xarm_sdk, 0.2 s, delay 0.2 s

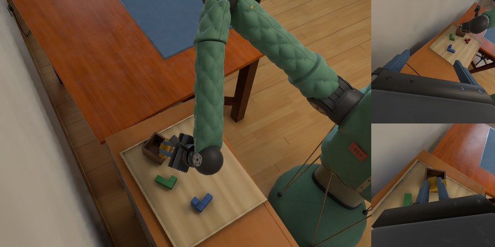R 650 -494 128, 12 -79 -60, -85 -40 35, 20. L 747 4 311, 26 -78 -57, -95 -30 -2, 110. Camera 979 -54 1216, -35 -37 -86, -72 69 0
right.set_servo_cartesian([650.2, -493.7, 127.5, 149.7, -45.8, -42.4])
right.set_gripper_position(156)
left.set_servo_cartesian([747.2, 4.0, 310.7, -177.9, -54.9, -74.2])
left.set_gripper_position(850)

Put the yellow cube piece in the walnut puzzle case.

right.set_servo_cartesian([651.9, -495.9, 122.4, 162.6, -54.0, -63.0])
right.set_gripper_position(3)
left.set_servo_cartesian([747.1, 4.6, 310.9, -177.9, -55.0, -74.2])
